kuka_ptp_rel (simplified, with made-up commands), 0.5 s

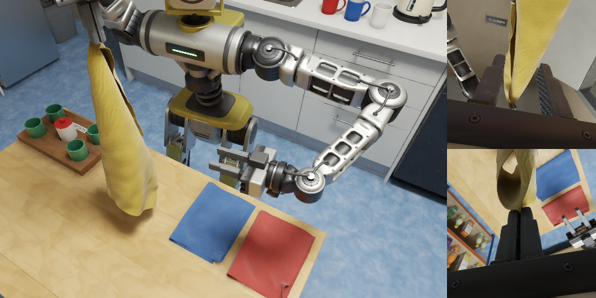R joints 151 2 -116 51 -28 111 163, 388 -21 1377, 2 4 -100, -91 42 0, 2. L joints 60 85 -74 110 -4 64 -103, 354 207 1109, 1 -100 -4, 100 1 0, 37. Torso joints 446. Base. Camera 832 422 1691, -64 -27 -72, -40 92 1

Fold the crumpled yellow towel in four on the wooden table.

R: GRIP(0.0)
